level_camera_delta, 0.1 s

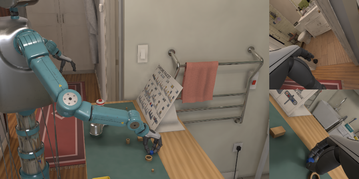R 95 752 1025, 0 100 -1, 91 1 41, 12, tips 15 32 124, 24 58 126, 6 61 125. L -467 617 1753, 0 100 0, -71 0 -71, 96, tips 15 12 123, 21 -106 124, 4 -106 125. Base. Camera 780, 1 39 92, 100 -2 0

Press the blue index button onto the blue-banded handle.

R494479504500498500488t501508498i499495499m500496499 L500500500 B500500500
